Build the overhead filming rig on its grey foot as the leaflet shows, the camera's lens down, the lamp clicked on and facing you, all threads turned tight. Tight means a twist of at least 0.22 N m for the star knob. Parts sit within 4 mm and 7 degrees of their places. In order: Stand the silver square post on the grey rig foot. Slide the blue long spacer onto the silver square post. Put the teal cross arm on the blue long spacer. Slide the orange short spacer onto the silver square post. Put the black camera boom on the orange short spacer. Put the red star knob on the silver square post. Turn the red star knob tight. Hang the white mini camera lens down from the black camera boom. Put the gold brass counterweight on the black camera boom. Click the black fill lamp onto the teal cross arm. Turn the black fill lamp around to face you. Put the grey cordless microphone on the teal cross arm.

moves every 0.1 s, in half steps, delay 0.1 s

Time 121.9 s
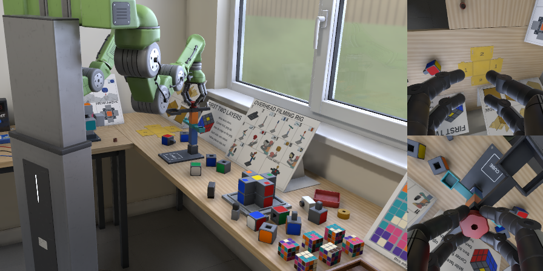C518 R491608697500600500409500540011t520486645i518514645m482514645r482486645e467568626 L415594742512594532455477586026t519521646i518479646m482479647r482521646e384579663

R499496496500608502500e503496503
R501496496500596502500
R501496494500584500500
R501496496500578500500
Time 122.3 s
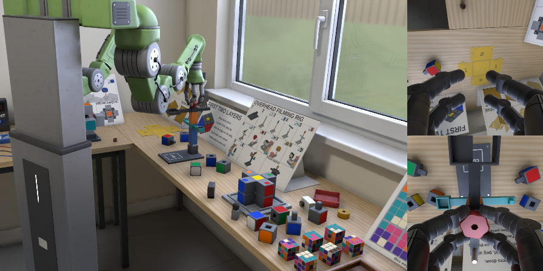C518 R490609697500600500462500592011t520486645i518514645m482514645r482486645e468569627 L415594742512594532455477586026t519521646i518479646m482479647r482521646e384579663

R501496496500576500500t499514494m500478489r500522490
R501496494500576500500
R501496494500576500500
R501496496500578500500
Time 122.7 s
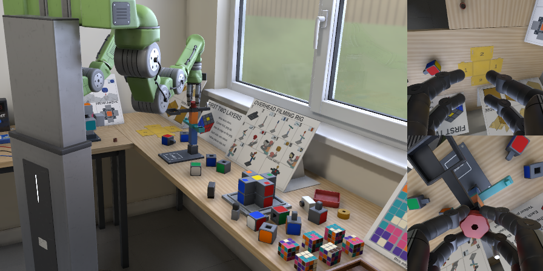C518 R490609697500600500515500599011t520486645i518514645m482514645r482486645e468572628 L415594742512594532455477586026t519521646i518479646m482479647r482521646e383579663

R499496496500572500500t499515493i500477489m500481491r500516492
R497496497500548500500m500487494r500512494
Ri500477489m500489495r500510494
Rt499518492
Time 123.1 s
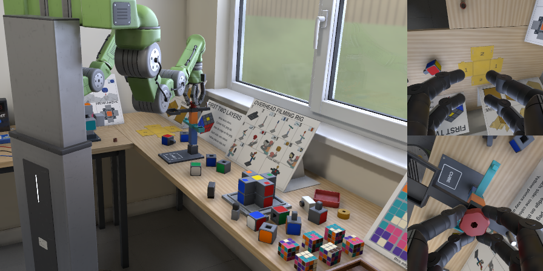C518 R491609697499600500556500583018t520482646i518516645m482508643r482492644e468573628 L415594742512594532455477586026t519521646i518479646m482479647r482521646e384579663

Re493464489
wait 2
R497494497t499514494i500481492m500491496r500508496
R497494497500504500500t500505498i500493498m500497499r500503499
R499494496t500499500i500501500m500501500r500499500e500490500 Le503502503
R499492494500504500500t500499500i500501500m500501500r500499500e500486498 Le503504503
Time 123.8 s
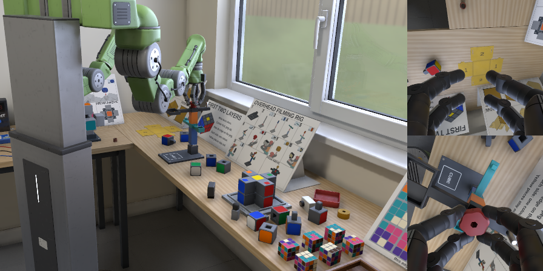C518 R491608697499600500556500583021t520480646i518518646m482509643r482491644e468573628 L415594742512594532455477586026t519521646i518479646m482479647r482521646e384579663

R499494494500502500500t500500499i500500499m500502500r500498499
R501492496500500500500t500499499i500500499m500503500r500497499
R501480496t499496499i500504499m500509501r500492500
R503466493t499489500i500511500m500517502r500481502
